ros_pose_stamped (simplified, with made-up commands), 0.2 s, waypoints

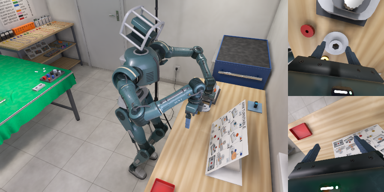R 487 -252 312, 0 0 -100, 0 100 0, 110. L 454 229 38, -1 1 -100, 100 4 -1, 65. Base. Camera 669 -993 1037, -42 67 -61, 86 51 -3
right_pose: {position: {x: 0.4871, y: -0.2519, z: 0.3119}, orientation: {x: 0.000, y: 1.000, z: 0.000, w: 0.000}}
right_gripper: {position: 0.1100}
left_pose: {position: {x: 0.4544, y: 0.2290, z: 0.0383}, orientation: {x: -0.693, y: -0.721, z: -0.001, w: 0.005}}
left_gripper: {position: 0.0646}
base: {forward: 0.0000, left: 0.0000, turn_left: 0.000}

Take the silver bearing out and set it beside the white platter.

right_pose: {position: {x: 0.4871, y: -0.2518, z: 0.3113}, orientation: {x: 0.000, y: 1.000, z: 0.000, w: 0.000}}
left_pose: {position: {x: 0.4534, y: 0.2548, z: 0.0723}, orientation: {x: -0.691, y: -0.723, z: 0.000, w: 0.003}}
base: {forward: -0.0002, left: -0.0003, turn_left: 0.000}
